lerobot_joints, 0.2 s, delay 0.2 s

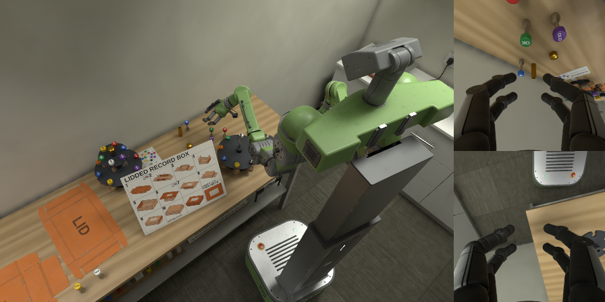R joints 13 -36 64 90 105 164 2, 373 -265 147, 0 0 -100, 0 100 0, 46, tips 18 -31 146, 18 31 147, -18 31 147, -18 -31 147. L joints -10 20 19 70 110 108 113, 662 248 163, 38 53 -76, -80 60 1, 42, tips 19 29 147, 18 -29 146, -18 -28 146, -18 29 146. Torso joints 768. Base. Camera -367 696 1324, 54 -30 -79, -44 -90 4
{"right_j1.pos": 13.1, "right_j2.pos": -36.1, "right_j3.pos": 64.4, "right_j4.pos": 89.9, "right_j5.pos": 105.4, "right_j6.pos": 164.4, "right_j7.pos": 2.2, "right_grip.pos": 36, "right_thumb_x.pos": 18.4, "right_thumb_y.pos": -30.6, "right_thumb_z.pos": 146.3, "right_index_x.pos": 18.4, "right_index_y.pos": 31.0, "right_index_z.pos": 146.5, "right_middle_x.pos": -18.4, "right_middle_y.pos": 31.0, "right_middle_z.pos": 146.5, "right_ring_x.pos": -18.4, "right_ring_y.pos": -31.0, "right_ring_z.pos": 146.5, "left_j1.pos": -9.6, "left_j2.pos": 19.8, "left_j3.pos": 19.0, "left_j4.pos": 70.5, "left_j5.pos": 109.9, "left_j6.pos": 107.6, "left_j7.pos": 112.5, "left_grip.pos": 33, "left_thumb_x.pos": 18.8, "left_thumb_y.pos": 28.8, "left_thumb_z.pos": 146.5, "left_index_x.pos": 18.4, "left_index_y.pos": -28.9, "left_index_z.pos": 146.5, "left_middle_x.pos": -18.4, "left_middle_y.pos": -28.5, "left_middle_z.pos": 146.3, "left_ring_x.pos": -18.4, "left_ring_y.pos": 29.2, "left_ring_z.pos": 146.2, "t1.pos": 767.9, "forward.pos": 0.0, "left.pos": 0.0, "turn_left.pos": 0.0}

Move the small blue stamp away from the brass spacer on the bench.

{"right_j1.pos": 13.1, "right_j2.pos": -36.1, "right_j3.pos": 64.5, "right_j4.pos": 89.9, "right_j5.pos": 105.3, "right_j6.pos": 164.5, "right_j7.pos": 2.2, "right_grip.pos": 37, "right_thumb_x.pos": 18.4, "right_thumb_y.pos": -30.9, "right_thumb_z.pos": 146.3, "right_index_x.pos": 18.4, "right_index_y.pos": 31.4, "right_index_z.pos": 146.6, "right_middle_x.pos": -18.4, "right_middle_y.pos": 31.4, "right_middle_z.pos": 146.6, "right_ring_x.pos": -18.4, "right_ring_y.pos": -31.4, "right_ring_z.pos": 146.6, "left_j1.pos": 2.6, "left_j2.pos": 26.4, "left_j3.pos": 12.6, "left_j4.pos": 64.4, "left_j5.pos": 135.0, "left_j6.pos": 77.7, "left_j7.pos": 101.5, "left_grip.pos": 33, "left_thumb_x.pos": 18.8, "left_thumb_y.pos": 29.3, "left_thumb_z.pos": 146.4, "left_index_x.pos": 18.4, "left_index_y.pos": -29.1, "left_index_z.pos": 146.5, "left_middle_x.pos": -18.4, "left_middle_y.pos": -28.3, "left_middle_z.pos": 146.3, "left_ring_x.pos": -18.4, "left_ring_y.pos": 29.2, "left_ring_z.pos": 146.1, "t1.pos": 767.8, "forward.pos": 0.0, "left.pos": 0.1, "turn_left.pos": 0.0}
